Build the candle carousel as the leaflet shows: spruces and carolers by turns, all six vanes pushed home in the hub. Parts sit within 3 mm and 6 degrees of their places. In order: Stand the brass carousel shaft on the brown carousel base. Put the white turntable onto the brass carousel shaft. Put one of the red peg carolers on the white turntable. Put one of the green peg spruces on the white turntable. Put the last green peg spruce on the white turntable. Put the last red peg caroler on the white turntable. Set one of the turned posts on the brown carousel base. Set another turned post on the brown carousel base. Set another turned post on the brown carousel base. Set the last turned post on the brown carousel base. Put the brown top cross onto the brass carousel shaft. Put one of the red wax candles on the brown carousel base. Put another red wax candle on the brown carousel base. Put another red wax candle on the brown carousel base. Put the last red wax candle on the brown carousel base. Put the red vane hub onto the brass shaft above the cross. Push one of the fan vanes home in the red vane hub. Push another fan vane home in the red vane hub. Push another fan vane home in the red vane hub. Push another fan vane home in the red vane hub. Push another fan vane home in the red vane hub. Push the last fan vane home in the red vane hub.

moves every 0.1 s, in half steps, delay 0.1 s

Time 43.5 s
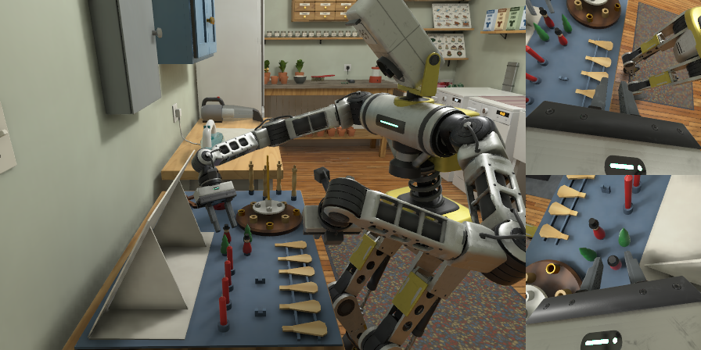C521 R473630474534574443414500449039e510579550 L532603424499571570600500501021e601585378

R500540500
R500522500
R500508500
hold
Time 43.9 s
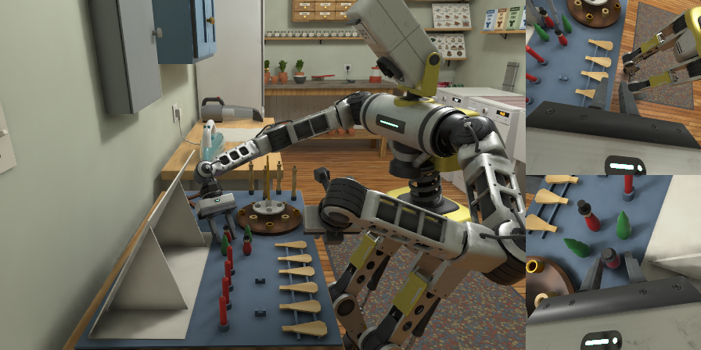C521 R473637474534574442414500449039e511581548 L532603424499571570600500501021e601585378

hold
R500500500500500500461
hold
hold
hold
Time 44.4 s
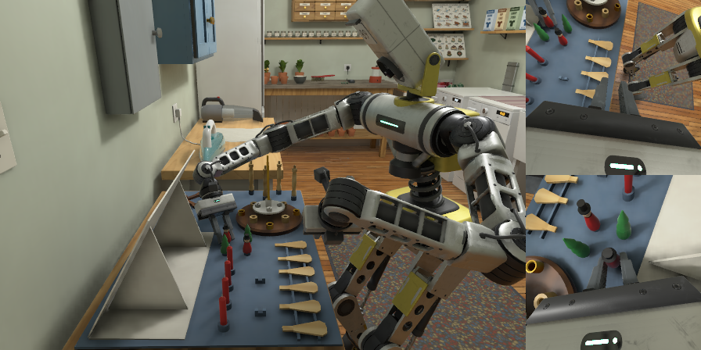C521 R473637474534574442414500449024e511581548 L532603424499571570600500501021e601585378

R500496500
R500480500
R503460503
R515452523500492500500
R528452545500482500500
